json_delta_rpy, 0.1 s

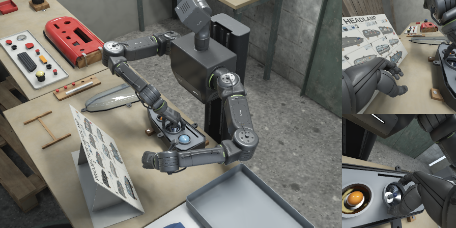R 305 123 82, 6 -2 -100, -76 65 -6, 65, tips 12 4 105, 20 81 106, 6 82 105, -9 36 47, -18 35 43. L 483 262 116, -45 -31 -84, -57 82 0, 24, tips 13 -21 105, 20 -58 106, 5 -57 105, -8 -34 55, -18 -32 50. Base. Camera 1026 1180 1311, -42 -62 -67, -81 58 -3

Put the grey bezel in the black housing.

{"right": {"position": {"x": -0.1, "y": 0.0, "z": -1.0}, "grip": 0.63}}
